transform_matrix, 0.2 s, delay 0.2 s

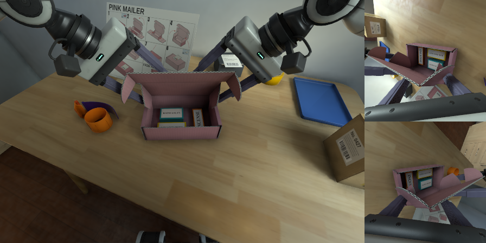R 486 -71 169, 23 57 -79, 13 79 60, 96. L 482 79 168, 25 -56 -79, -18 78 -60, 96. Base. Head 0 50. Camera 147 0 424, 64 0 -77, 0 -100 0
right matrix: -0.964 0.135 0.228 0.486 0.244 0.787 0.566 -0.071 -0.103 0.602 -0.792 0.169; gripper: 0.096
left matrix: -0.951 -0.179 0.254 0.482 -0.294 0.778 -0.555 0.079 -0.098 -0.602 -0.792 0.168; gripper: 0.096
base: 0.000 0.000 0.000
head: 0.001 0.872

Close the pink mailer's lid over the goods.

right matrix: -0.955 0.033 0.295 0.471 0.200 0.806 0.556 -0.072 -0.220 0.591 -0.777 0.143
left matrix: -0.943 -0.078 0.324 0.467 -0.252 0.804 -0.538 0.079 -0.219 -0.589 -0.778 0.144
